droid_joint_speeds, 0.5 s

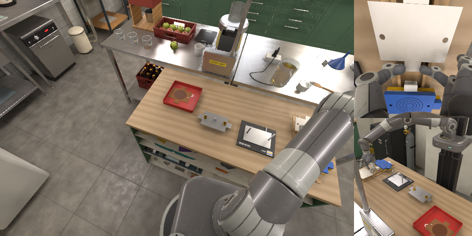R joints 31 69 -19 58 3 66 30, 609 -459 900, 0 0 -100, -14 -99 0, 31, tips 0 -29 158, 30 112 167, 0 25 160, -30 112 167. Torso joints 873. Base. Camera 8 175 1729, 53 14 -83, 26 -97 0

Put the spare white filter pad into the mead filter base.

[-0.04, -0.23, -0.04, 0.11, -0.08, 0.16, -0.05, 0.89, 0.000, 0.006, -0.003, 0.000, -0.009, 0.005, 0.000, -0.010, -0.006, 0.000, -0.009, 0.006, 0.000, 0.000, 0.000, 0.000]
